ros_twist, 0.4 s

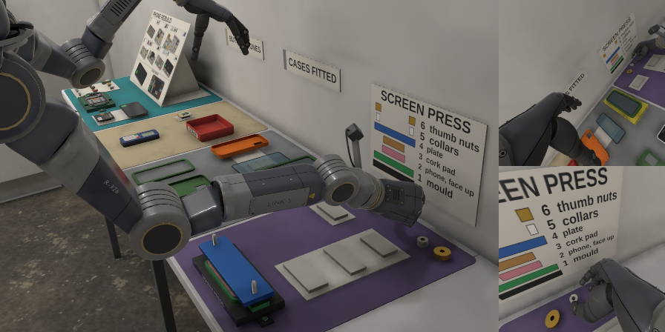R 735 -167 50, 45 54 -71, 77 -64 0, 20, tips 15 22 124, 15 71 125, 6 43 74, -10 40 66, -21 39 59. L 555 252 312, 0 -1 -100, -95 31 0, 96, tips 15 12 123, 21 -106 124, 4 -106 125, -13 -107 122, -28 -104 102. Base. Camera 107 -877 610, 36 82 -44, 89 -44 -9

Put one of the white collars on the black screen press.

right_twist: {linear: {x: 0.024, y: 0.035, z: -0.068}, angular: {x: 0.00, y: 0.00, z: 0.00}}
right_gripper: {position: 0.020}
right_thumb: {thumb_x: 0.000, thumb_y: 0.000, thumb_z: 0.000}
right_index: {index_x: 0.000, index_y: 0.000, index_z: 0.000}
right_middle: {middle_x: 0.000, middle_y: 0.000, middle_z: 0.000}
right_ring: {ring_x: 0.000, ring_y: 0.000, ring_z: 0.000}
right_little: {little_x: 0.000, little_y: 0.000, little_z: 0.000}
left_twist: {linear: {x: 0.000, y: 0.000, z: 0.000}, angular: {x: 0.00, y: 0.00, z: 0.00}}
left_gripper: {position: 0.096}
left_thumb: {thumb_x: 0.000, thumb_y: 0.000, thumb_z: 0.000}
left_index: {index_x: 0.000, index_y: 0.000, index_z: 0.000}
left_middle: {middle_x: 0.000, middle_y: 0.000, middle_z: 0.000}
left_ring: {ring_x: 0.000, ring_y: 0.000, ring_z: 0.000}
left_little: {little_x: 0.000, little_y: 0.000, little_z: 0.000}
cmd_vel: {linear: {x: 0.000, y: 0.000}, angular: {z: 0.000}}
